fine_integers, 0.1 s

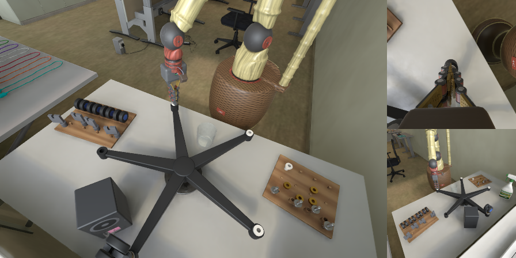R 461 -101 141, 0 0 -100, -97 22 0, 0. Base. Camera 851 361 679, -48 -41 -78, -70 71 6
46127,-10136,14115,-19571,24535,-54,0,0,0,0

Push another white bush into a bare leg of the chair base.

45962,-10108,12555,-19578,24544,14,0,-1,1,0
